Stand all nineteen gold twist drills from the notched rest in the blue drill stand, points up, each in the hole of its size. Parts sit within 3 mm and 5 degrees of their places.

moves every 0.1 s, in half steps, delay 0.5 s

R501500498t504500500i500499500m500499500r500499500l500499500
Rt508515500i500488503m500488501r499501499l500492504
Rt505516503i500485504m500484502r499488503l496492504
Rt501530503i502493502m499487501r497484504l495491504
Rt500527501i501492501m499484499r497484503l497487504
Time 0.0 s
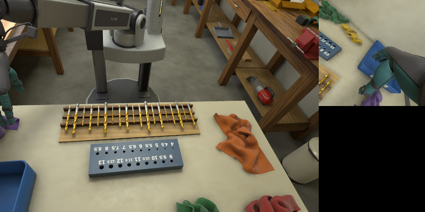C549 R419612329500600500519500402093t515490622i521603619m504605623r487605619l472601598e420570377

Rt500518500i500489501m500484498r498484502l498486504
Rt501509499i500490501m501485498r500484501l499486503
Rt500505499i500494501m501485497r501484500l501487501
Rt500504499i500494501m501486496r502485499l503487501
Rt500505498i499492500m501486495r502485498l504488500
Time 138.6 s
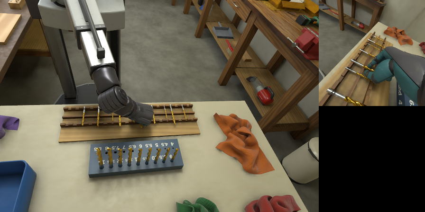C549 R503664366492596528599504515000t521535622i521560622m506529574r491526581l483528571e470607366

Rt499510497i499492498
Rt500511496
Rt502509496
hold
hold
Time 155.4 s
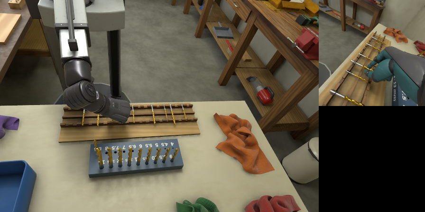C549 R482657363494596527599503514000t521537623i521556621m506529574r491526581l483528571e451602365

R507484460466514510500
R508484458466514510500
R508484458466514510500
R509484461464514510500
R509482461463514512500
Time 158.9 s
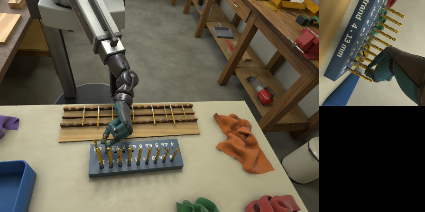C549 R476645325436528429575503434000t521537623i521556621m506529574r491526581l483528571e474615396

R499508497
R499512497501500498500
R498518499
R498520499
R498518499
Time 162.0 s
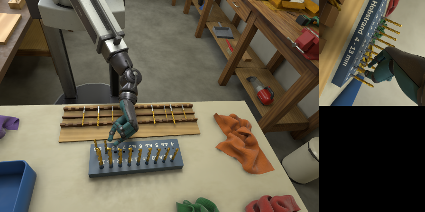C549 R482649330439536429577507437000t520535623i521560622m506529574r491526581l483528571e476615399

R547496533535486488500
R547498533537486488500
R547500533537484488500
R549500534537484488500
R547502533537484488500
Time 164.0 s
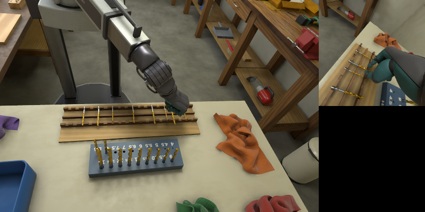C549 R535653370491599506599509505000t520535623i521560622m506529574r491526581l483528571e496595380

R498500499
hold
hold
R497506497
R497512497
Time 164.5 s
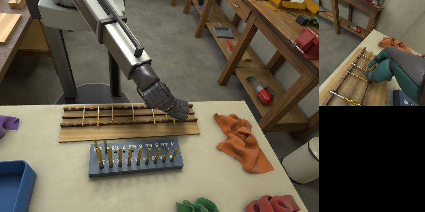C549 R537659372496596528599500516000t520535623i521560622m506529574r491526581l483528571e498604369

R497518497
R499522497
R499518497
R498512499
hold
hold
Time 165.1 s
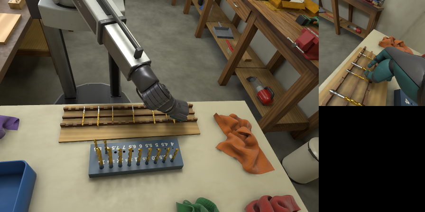C549 R537660372496596528599500516000t520535623i521560622m506529574r491526581l483528571e498606368

hold
Rt500504500i500494499
hold
R499500497i499494499
Rt499502499i499493498
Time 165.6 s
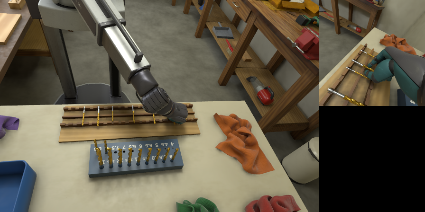C549 R537664372496596528599500516000t520535623i521560622m506529574r491526581l483528571e498609368

Rt499504498i499492497
Rt499505497
Rt499507497i499492497
Rt501508497i500496499
Rt502509497
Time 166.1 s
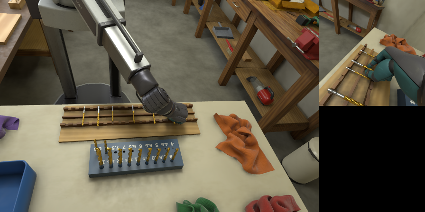C549 R537664372496596528599500516000t520538623i521557622m506529574r491526581l483528571e498609368

hold
hold
hold
hold
hold
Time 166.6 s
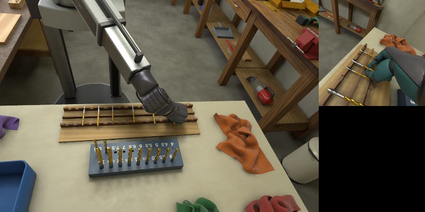C549 R537664372496596528599500516000t519538622i521557621m506529574r491526581l483528571e498609368

R496496499
R496492499
R499484497
R499478497
R498474499
R498474499
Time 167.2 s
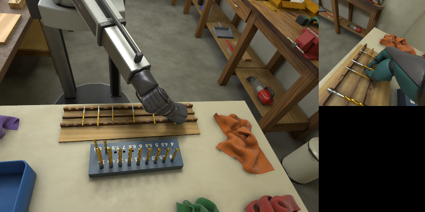C549 R537664371496596528599500516000t521540622i521559622m506529574r491526581l483528571e498609368

R498482499
hold
hold
hold
R496490499492504503500
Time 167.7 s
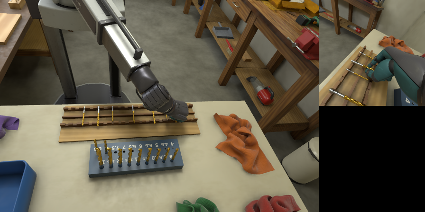C549 R537661371496596528599500515000t521540622i521559622m506529574r491526581l483528571e497605368

R493482497483508506500
R483474489474512507500
R470470478469514509500
R460470470466516510500
R457474466466516510500
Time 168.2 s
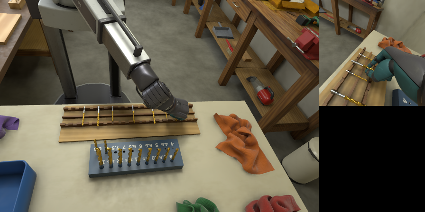C549 R536658371495596528599500515000t521540622i521559622m506529574r491526581l483528571e497604368

R455476466466516510500
R455480466466514510500
R455482466466514510500
R456482464466516510500
R454482463466516510500
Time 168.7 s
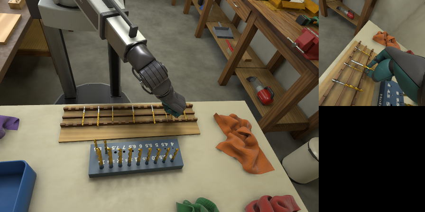C549 R530651366489599503599511502000t521540622i521559622m506529574r491526581l483528571e493594378

R455484461466516510500
R455486461463516512500
R456486464463516512500
R456486464465516512500
R457488462466516510500
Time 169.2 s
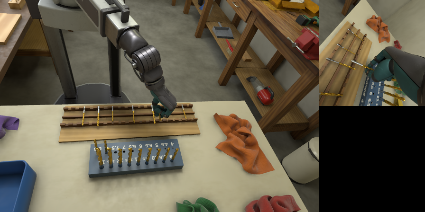C549 R518646356479595476597517484000t521540622i521559622m506529574r491526581l483528571e486588387

R456490459466516510500
R456492459465516512500
R458492460465516512500
R458494460465516512500
R458496460466516510500
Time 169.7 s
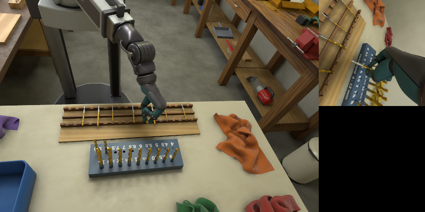C549 R508642347467583455593519467000t521540622i521559622m506529574r491526581l483528571e482588394

R459498461466516510500
R464500465465516512500
R473504470465516512500
R485506479471512508500
R492506488478510507500
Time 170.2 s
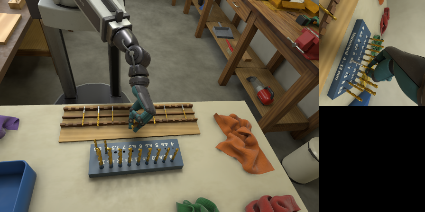C549 R496638336453563438585514449000t521540622i522559622m506529574r491526581l483528571e480593398

R494504493488506504500
hold
hold
hold
R493504495497500501500
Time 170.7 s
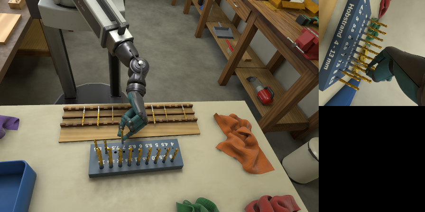C549 R488638328439537430576504436000t521540622i522559622m506529574r491526581l483528571e481604398

R485510494496500500500
R478522491494500500500
R476528489491500501500
R482532491
R490532494
R494524498500500500500
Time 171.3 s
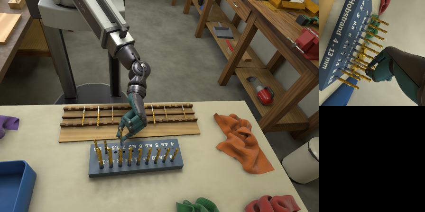C549 R487638328437533430575502434000t521540622i522559622m506529574r491526581l483528571e482607398

R496514499
R498506499
hold
hold
R499500497
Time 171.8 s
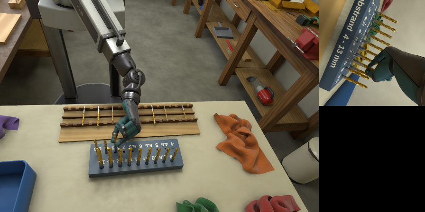C549 R483645326437529428575499434000t521540622i522559622m506529574r491526581l483528571e479615397

hold
R499506497
R498514499
R498520499
R498520499
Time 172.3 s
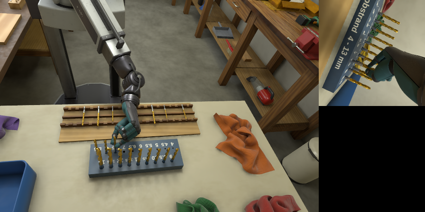C549 R483647326437529428575499434000t521540622i522559622m506529574r491526581l483528571e479617397

R499516497
R499512497
hold
hold
hold
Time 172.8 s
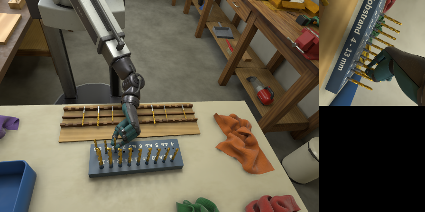C549 R483649326437529428575499434000t521540622i522559622m506529574r491526581l483528571e479619397

Rt501487502i500504501
Rt502487502i500506501
Rt503487502i500505501
Rt500498500i500501500
Rt498505500i500498500
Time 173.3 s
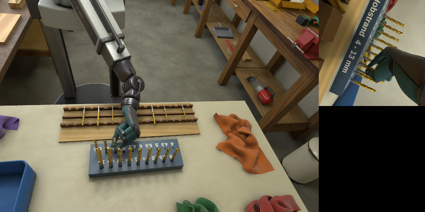C549 R483652326437529428575499434000t521540622i522559622m506529574r491526581l483528571e479621396

Rt497507499
hold
Rt499503499
hold
hold
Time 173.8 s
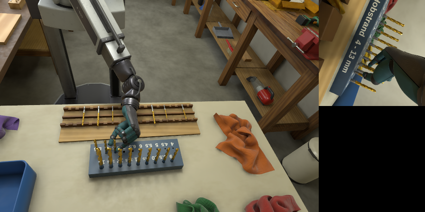C549 R483652326437529428575499434002t523528623i521563623m506529574r491526581l483528571e479621396

hold
hold
R504498501
R512492507
R523486513510496497500
R532478517519492495500
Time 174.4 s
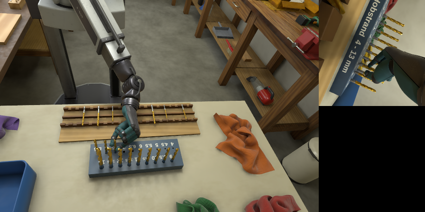C549 R483652326437529428575499434000t520535622i521562623m506529574r491526581l483528571e479621396

R536474518526488493500
R536472518531484491500
R532470517534484490500
R522468515532484489500
R508472512534484490500
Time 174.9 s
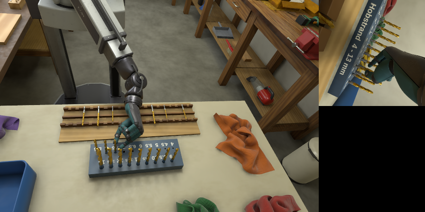C549 R487650328439533428576501435000t520535622i522562623m506529574r491526581l483528571e481619398

R492478505534484490500
R481482499534484490500
R472486496534484490500
R464490493534482490500
R458492492534482490500
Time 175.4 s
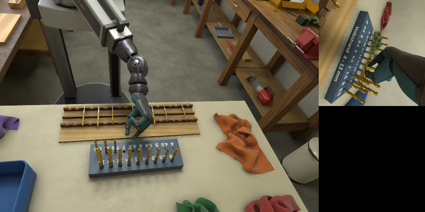C549 R495643333451557433585511448000t520535622i522562623m506529574r491526581l483528571e481602398

R451496494534484490500
R446498496534484490500
R441502503534484490500
R436506512534484490500
R434514522535484492500
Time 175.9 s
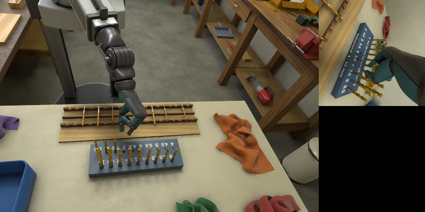C549 R489640334466578448592517465000t520535622i522562623m506529574r491526581l483528571e470589389

R435520531535484492500
R441530537536484490500
R449540544534484490500
R460550547535484492500
R471554549535484492500
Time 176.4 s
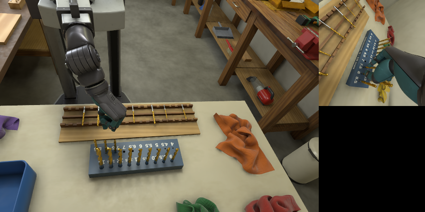C549 R475641336480593470597515484000t520535622i522562623m506529574r491526581l483528571e452584376

R481550549535484492500
R488540547534484494500
R491528539530486494500
R493518529523490496500
R497510518513496499500
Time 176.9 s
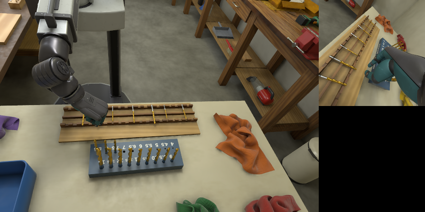C549 R463650348491600497600509502000t520535622i522562623m506529574r491526581l483528571e437590370

R499506508506498500500
hold
R499500497
R499500497
R500506500
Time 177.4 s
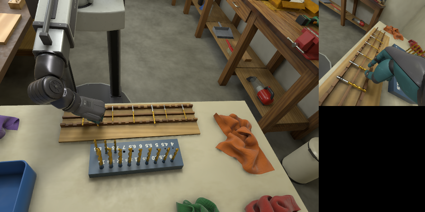C549 R460658359497598520599500515000t520535622i522562623m506529574r491526581l483528571e433601365

R502514501
R502522501
R500526500
R498522499
R499516497
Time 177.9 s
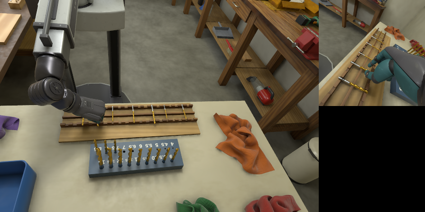C549 R460658360496598521599500515000t520535622i522562623m506529574r491526581l483528571e433602364

hold
hold
R500500500
hold
hold
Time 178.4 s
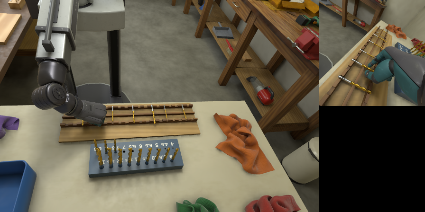C549 R461663360496598522599500515000t520535622i522562623m506529574r491526581l483528571e433606365

hold
Rt500506499i500493498
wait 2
Rt500505499i499497499
Rt500508498
Rt500510497
Rt502511497
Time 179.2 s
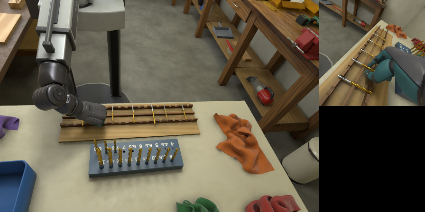C549 R461664360496598521599500515000t520536622i522560622m506529574r491526581l483528571e433607365

Rt502511497i500497500
Rt502511496
hold
hold
R498500499
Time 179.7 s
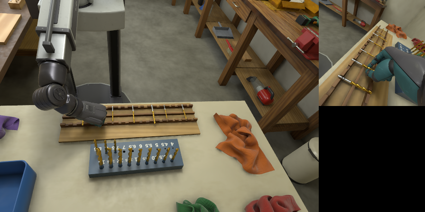C549 R461664360496598521599500515000t520541622i521559622m506529574r491526581l483528571e433607365

R496500499
R498496499
R499492497
R499486497
R499480497
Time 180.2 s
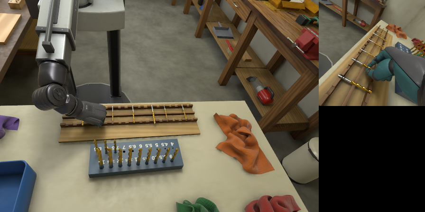C549 R461664360496598521599500515000t520542622i521560622m506529574r491526581l483528571e433607364

R500474500
R500474500
R498484499
R499494497
hold
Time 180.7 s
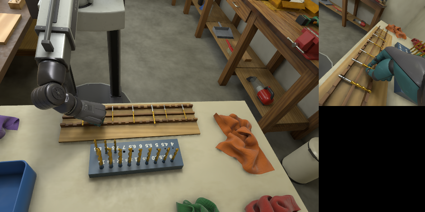C549 R460662360496598521599500515000t521543622i521561622m506529574r491526581l483528571e433606364

hold
R500492494490504503500
R503484486481508505500
R516474476473512509500
R526470467467512509500
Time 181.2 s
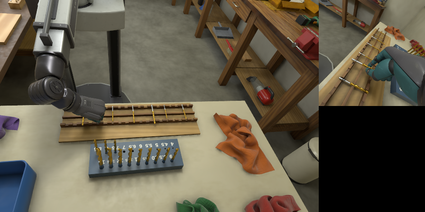C549 R460658360496598521599500515000t521543622i521561622m506529574r491526581l483528571e433601365

R537468459464514510500
R543472455464514510500
R548474452464514510500
R548476454462514509500
R549478457462516509500
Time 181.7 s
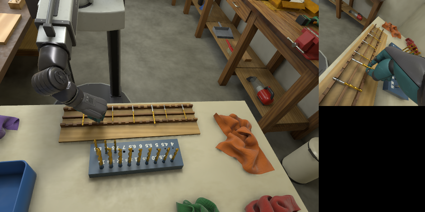C549 R462654356492599507599507509000t521543622i521561622m506529574r491526581l483528571e435597369

R550480459462516509500
R550482464462514509500
R550484470462514509500
R546486475464514510500
R543486478464514510500
